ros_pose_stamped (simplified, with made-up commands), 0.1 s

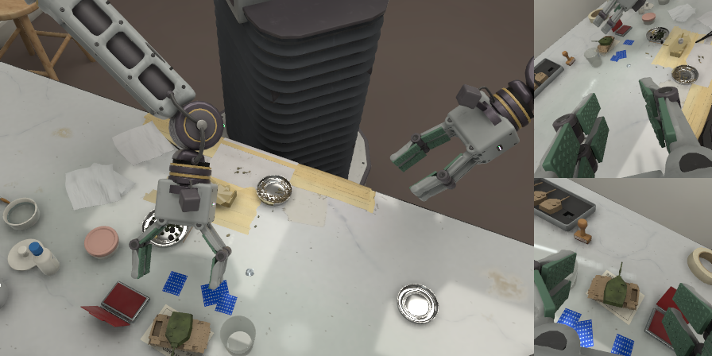R 632 -450 123, 70 -39 -59, -49 -87 0, 104. L 633 -59 200, -1 -80 -59, -100 1 2, 49. Camera 976 -438 815, -55 21 -81, 36 93 0
right_pose: {position: {x: 0.6320, y: -0.4502, z: 0.1227}, orientation: {x: 0.863, y: -0.228, z: 0.436, w: 0.113}}
right_gripper: {position: 0.1042}
left_pose: {position: {x: 0.6326, y: -0.0590, z: 0.2004}, orientation: {x: 0.632, y: -0.630, z: 0.313, w: 0.325}}
left_gripper: {position: 0.0486}

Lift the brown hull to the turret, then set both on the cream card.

right_pose: {position: {x: 0.6186, y: -0.4441, z: 0.1484}, orientation: {x: 0.863, y: -0.230, z: 0.434, w: 0.115}}
left_pose: {position: {x: 0.6327, y: -0.0593, z: 0.1999}, orientation: {x: 0.632, y: -0.630, z: 0.312, w: 0.325}}
